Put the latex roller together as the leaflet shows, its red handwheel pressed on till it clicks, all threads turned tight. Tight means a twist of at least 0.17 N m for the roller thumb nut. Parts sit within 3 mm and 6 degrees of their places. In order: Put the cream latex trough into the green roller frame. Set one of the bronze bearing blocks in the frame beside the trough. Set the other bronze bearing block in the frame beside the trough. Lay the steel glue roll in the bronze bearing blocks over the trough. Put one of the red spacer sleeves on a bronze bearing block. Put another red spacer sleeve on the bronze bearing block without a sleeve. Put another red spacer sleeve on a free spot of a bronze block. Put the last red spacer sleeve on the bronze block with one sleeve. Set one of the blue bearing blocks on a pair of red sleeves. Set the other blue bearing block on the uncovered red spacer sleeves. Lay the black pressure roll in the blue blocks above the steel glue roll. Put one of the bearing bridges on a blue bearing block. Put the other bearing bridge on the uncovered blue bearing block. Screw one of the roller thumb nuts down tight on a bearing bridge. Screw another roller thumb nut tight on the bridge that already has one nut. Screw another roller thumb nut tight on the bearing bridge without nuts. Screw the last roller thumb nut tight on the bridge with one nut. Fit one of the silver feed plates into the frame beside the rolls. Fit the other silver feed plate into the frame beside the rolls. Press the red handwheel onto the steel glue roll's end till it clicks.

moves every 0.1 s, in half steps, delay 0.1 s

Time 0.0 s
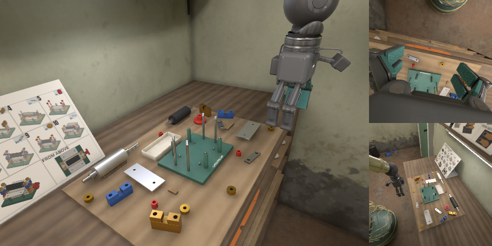C529 R557554362500600500437500423112e639408349

hold
B504500506
B513500520
R496502500 B524501537
R492504500 B533502551
B538502557
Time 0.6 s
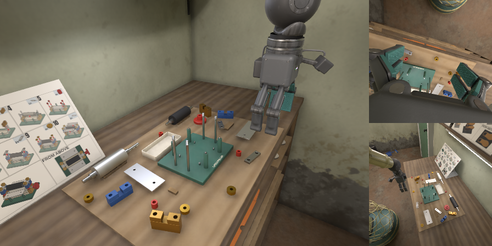C529 R539554355500600500445500416112e621408351

B539502557
R500498498 B534502551
B525501538
R504498498 B514500519
R508496500
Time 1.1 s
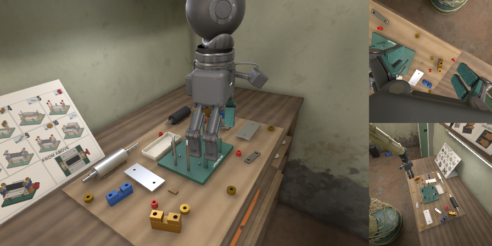C529 R511554341501600500459501409112e594408350

R508496502
hold
hold
hold
hold
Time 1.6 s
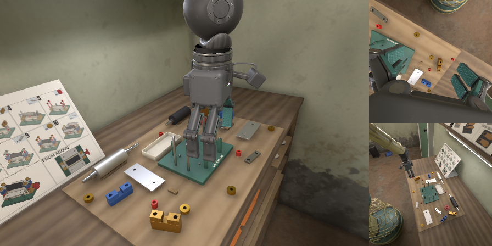C529 R511554341500600500459500409112e594408350

hold
hold
R498480502500498500500
R495466512500494500495
R482482539500478500500
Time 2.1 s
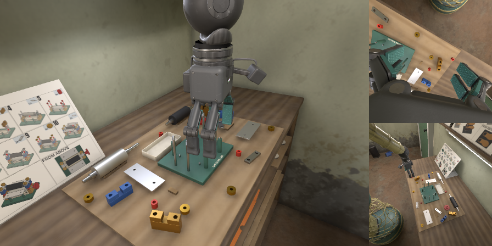C529 R511550342500600500461500408111e596407351

R465514571500460500491
R454534588500452500500
R454538590500452500495
R458534588500452500500
R458534586502450500495
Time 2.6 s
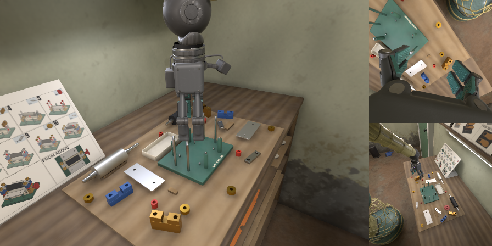C529 R500557364501600499502499400096e590420375

R454536590502450502500e482564587
R454538590502450502495
R456536588502450502500
R456534586502450502495
R454536586500450502500
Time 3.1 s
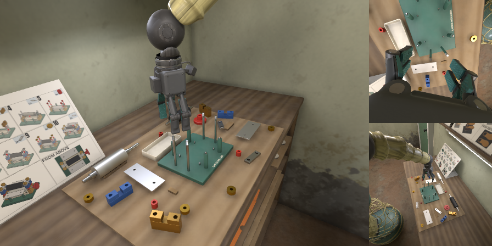C529 R488567389500600500549500413080e585438397

R454538588500452502496
R458546586502454502500
R463554574502458502500
R470570555502468500500e474576535
R480578535502478500500
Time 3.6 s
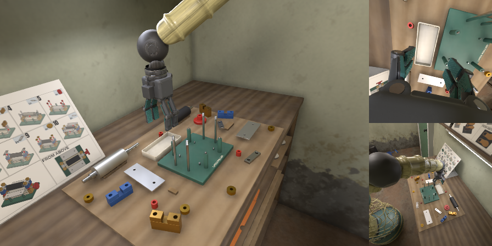C529 R477581410501600500579499439076e579460411

R489568516
R496548502502496502497
R500526496
R500514496500500502500
hold
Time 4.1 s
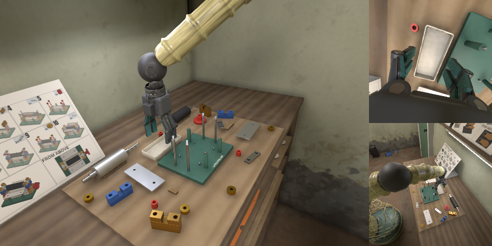C529 R476593412500600500582500443076e575467412

R500502500
hold
hold
hold
hold
R502514498
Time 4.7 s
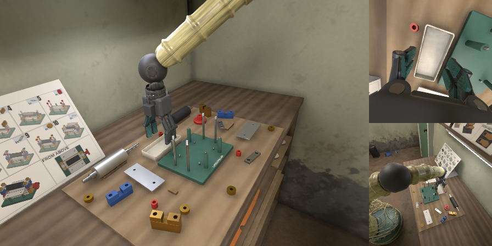C529 R475593412500600500582500443073e575467412

R502526496500502500500
R500530496
R500524498
R500516500
R500508500
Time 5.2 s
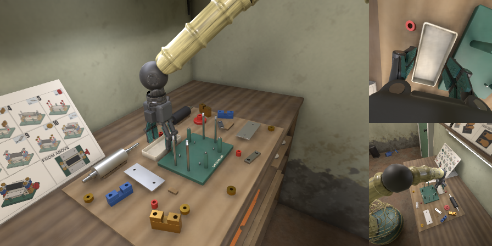C529 R476600411500600500582500442073e573470412

R500504498
hold
hold
R500498500500500500484
hold
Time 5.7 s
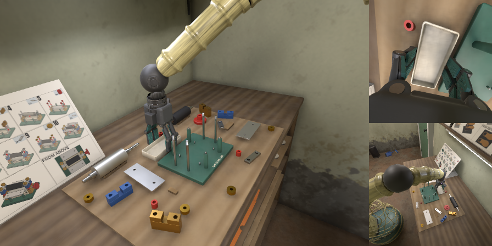C529 R476600411500600500582500442073e573471412

hold
R500500498
hold
hold
R500480500
R500458500
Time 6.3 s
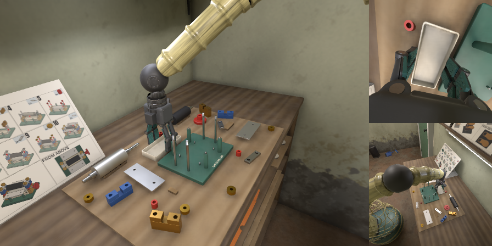C529 R476599411500600500582500442067e573470412

R500430498e522468501
R504410496e530458501
R512402495
R525406487
R545418476
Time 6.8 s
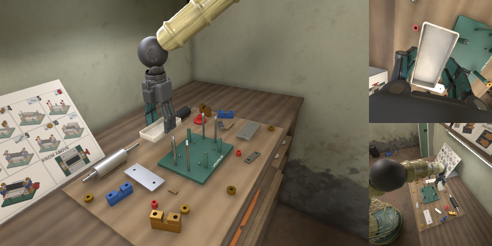C529 R478576410499600500582501442067e582457412

R566432467
R578444459e568440503
R580458457e566448503
R582482458e558458501
R578512459e542472502
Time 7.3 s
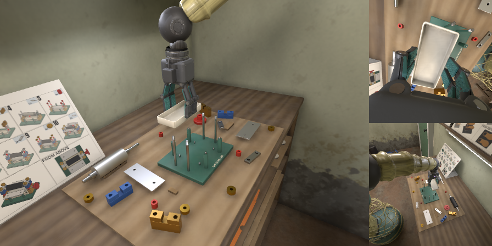C529 R499563400499600500582501442067e600441412

R551552472e506498504
R523584487e474524505
R506598496e458540506
R502592498e458540506
R502568498
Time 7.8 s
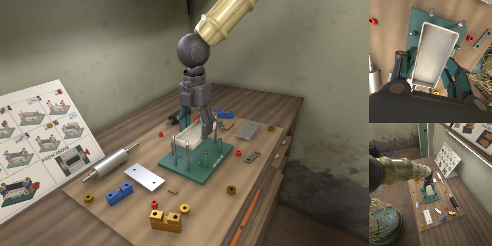C529 R506582396501600500582499442067e597444412

R500544498
R500526498
R500514500
R500504500
hold
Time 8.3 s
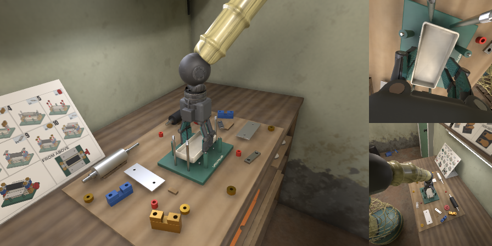C529 R506591396500600500582500442067e591449413

hold
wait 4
R500508498
R500514498
R500516500
R500514500
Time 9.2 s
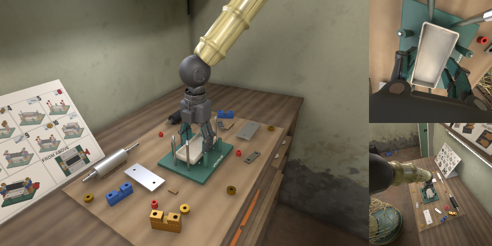C529 R506593396500600500582500442067e590450413

R500514498
R500512498
hold
R500500500
hold
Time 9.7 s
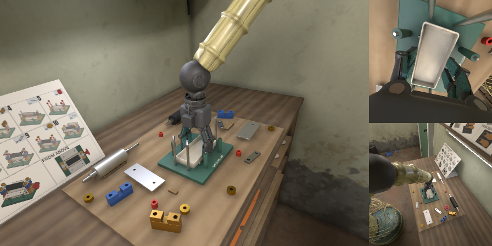C529 R506596396500600500582500442067e588452412

hold
R500500500500500500510
R500500500500500500508
hold
hold
hold
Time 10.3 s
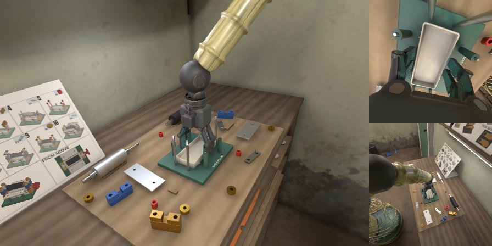C529 R506596396500600500582500442075e588452413

hold
R500478498
R500456498
R500428498e538470504
R500410496500500500496
R493406480500510500500
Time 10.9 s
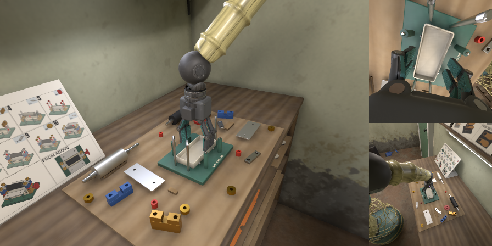C529 R506585396500600500582500442075e596445413

R486416457500522498494
R475444429500536498500
R468474408500546500493
R466494402500552500500e443472419
R466500400498552500494e444478417
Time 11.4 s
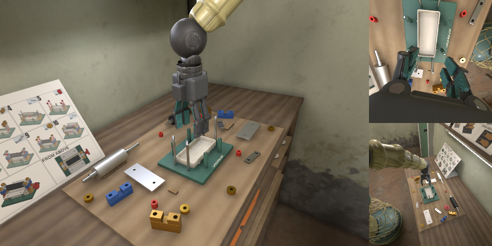C529 R500570379500600500561500420058e589433395

R468502399498552500500e444478409
R466502400500552500494e446480404
R466502400500552500500
R466504400498552500494
R468510403498552500500
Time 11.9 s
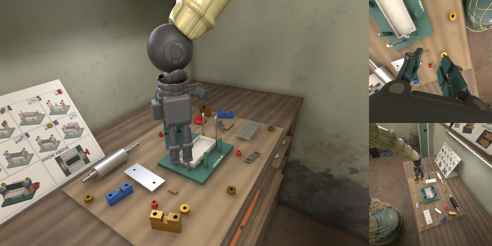C529 R492570352500600500514500401042e575428368

R470522409500548500497
R475548427500538502500
R484570451500526502500
R493566478
R498548494498504500500
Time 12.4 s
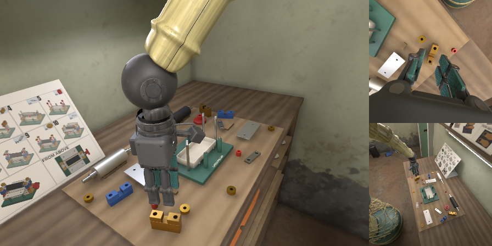C529 R485582333500600501479501402036e562433348

R500526500
R500514500e494510508
R500506500e498504506
Re500500502
hold
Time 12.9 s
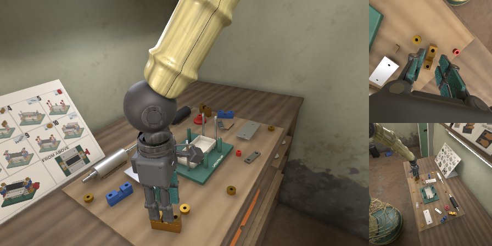C529 R485588332500600500478500402036e559436349

hold
R498516500
R496532502
R496538502
R498534500502500502500
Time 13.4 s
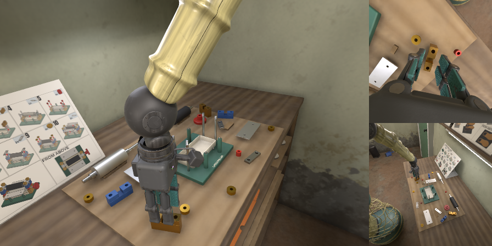C529 R485592332500600500478500402036e556440348

R500522500
R502512498
hold
hold
R500500500500500500474
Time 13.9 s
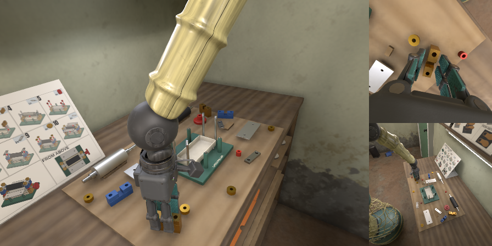C529 R485597333499600501478500402036e555441347

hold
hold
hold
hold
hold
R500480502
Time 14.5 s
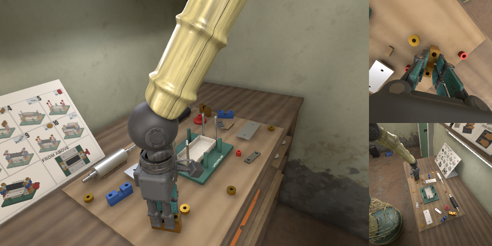C529 R485597332499600501478500402020e555441347

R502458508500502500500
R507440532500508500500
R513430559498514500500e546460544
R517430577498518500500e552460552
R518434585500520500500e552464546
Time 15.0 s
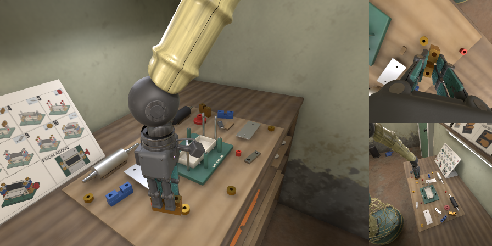C529 R486584342499600500471500404020e565432355

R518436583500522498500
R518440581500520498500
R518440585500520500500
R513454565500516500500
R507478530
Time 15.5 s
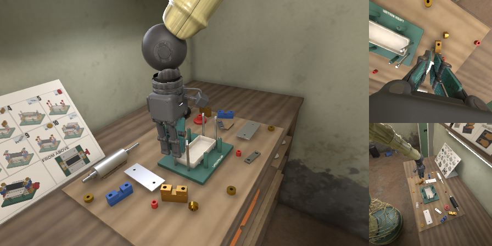C529 R491567364499600499453499412010e578424365

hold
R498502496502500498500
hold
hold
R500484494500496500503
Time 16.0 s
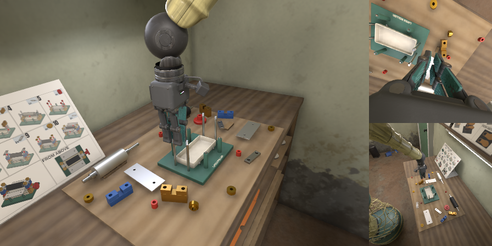C529 R491566366500600500452500412010e578424364

R497478486500490500514
R495516470500478500500
R492568456500466500511
R488594449500462500500
R490590452500464500500
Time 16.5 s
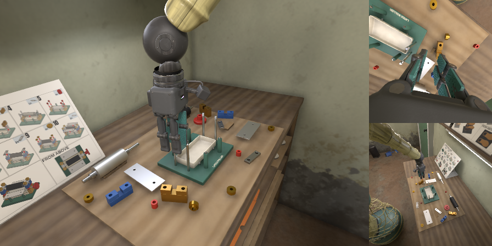C529 R490573359500600500470500405035e572429364

R495568468500476500500
R499548484500488502500
R500528496
R502516500
hold
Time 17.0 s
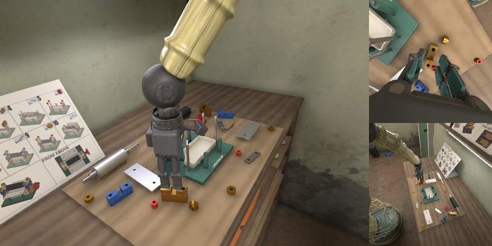C529 R489587353500600500485500401035e565436363

R500500498
hold
hold
R498516500
R498532498500502498500
